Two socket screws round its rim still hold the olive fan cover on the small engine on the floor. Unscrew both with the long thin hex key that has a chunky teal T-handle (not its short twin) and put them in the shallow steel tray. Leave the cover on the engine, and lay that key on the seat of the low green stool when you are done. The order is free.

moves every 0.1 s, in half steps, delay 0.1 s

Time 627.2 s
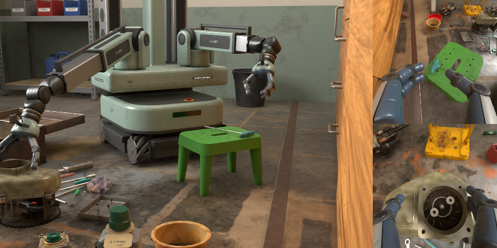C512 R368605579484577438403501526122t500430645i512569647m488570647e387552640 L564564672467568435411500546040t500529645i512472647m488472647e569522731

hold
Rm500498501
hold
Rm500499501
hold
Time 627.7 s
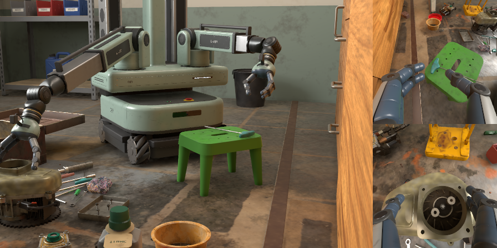C512 R368605579484577438403501526122t500430645i512569647m488569647e387552640 L564564672467568435411500546040t500529645i512472647m488472647e569522731

hold
R496496501
R493494503
R488482507
R487466511m500500499
R497446527
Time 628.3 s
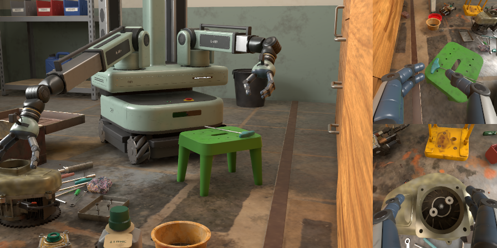C512 R367603580484577438403501526121t500430645i512569647m488568647e386550641 L564564672467568435411500546040t500529645i512472647m488472647e569522731

R518434540m500501500
R550440552501502502500
R581456555501504502500m500501500
R601470556500506500500
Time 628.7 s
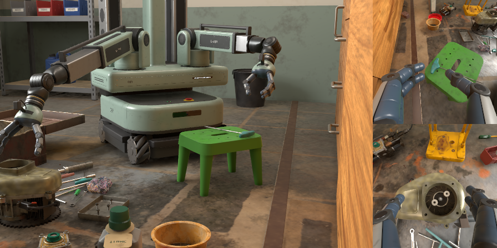C512 R371595586483577438404500526122t500430645i512569647m488569647e389544646 L564564672467568435411500546040t500529645i512472647m488472647e569522731

R611480554
R613484555500506500500
R613486555
R613484555500504500500
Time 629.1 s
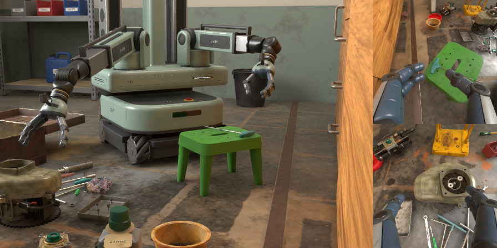C512 R391591597481576438405500530122t500430645i512569647m488569647e409540658 L564564672467568435411500546040t500529645i512472647m488472647e569522731

R613484555500504500500
R613486555500506500500
R615486554
R615486554502504499500
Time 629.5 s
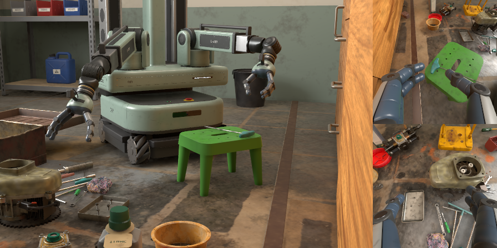C512 R407589605479576439405500532122t500430645i512569647m488569646e421538665 L564564672467568435411500546040t500529645i512472647m488472647e569522731

R610486552502504499500
R589488543500504500500
R566490533
R539494519499502498500
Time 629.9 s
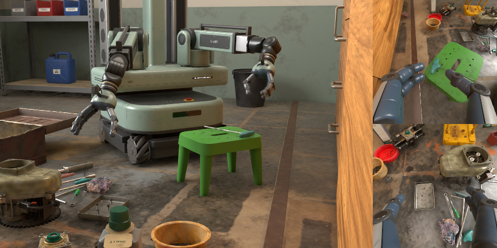C512 R425587613477576439406500535122t500430645i512569647m488569646e438536675 L564564672467568435411500546040t500529645i512472647m488472647e569522731

hold
hold
hold
hold
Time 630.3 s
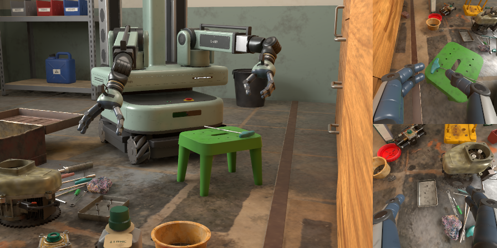C512 R428587615478576439406501535122t500430645i512569647m488569646e440535676 L564564672467568435411500546040t500529645i512472647m488472647e569522731

hold
hold
hold
hold
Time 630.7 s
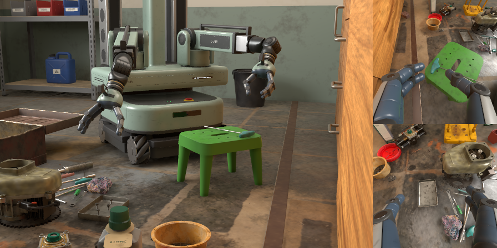C512 R428587615478576440406501535122t500430645i512569647m488569646e440535676 L564564672467568435411500546040t500529645i512472647m488472647e569522731

hold
hold
hold
hold
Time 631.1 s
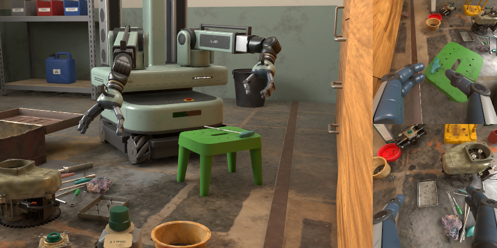C512 R428587615478576440406501535122t500430645i512569647m488569646e440535676 L564564672467568435411500546040t500529645i512472647m488472647e569522731

done
